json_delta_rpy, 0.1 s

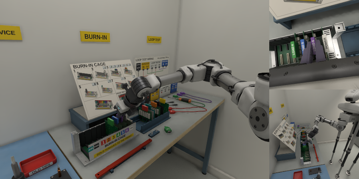R 769 76 978, 60 -1 -80, -1 -100 0, 9. Base. Camera 272 482 1311, 67 -68 -29, -71 -70 1

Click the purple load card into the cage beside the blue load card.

{"arm": {"position": {"x": 0.4, "y": -0.7, "z": -0.7}, "rotation": {"roll": 0.1, "pitch": 0.0, "yaw": -0.2}, "grip": 0.00}}
